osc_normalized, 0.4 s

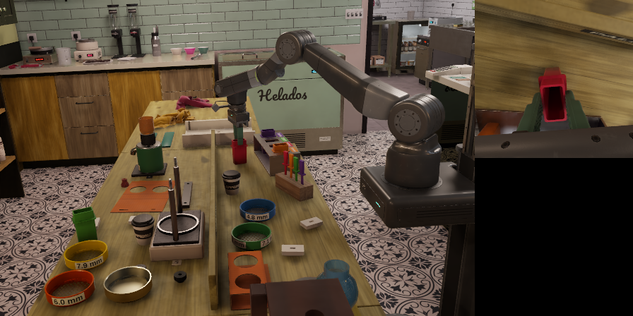R 526 -559 96, 0 0 -100, 28 -96 0, 29. Base. Camera 596 1199 657, -3 -94 -34, -100 5 -4

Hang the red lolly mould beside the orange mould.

[0.000, -0.001, 0.093, 0.000, 0.000, 0.000, 0.56, 0.000, 0.000, 0.000]
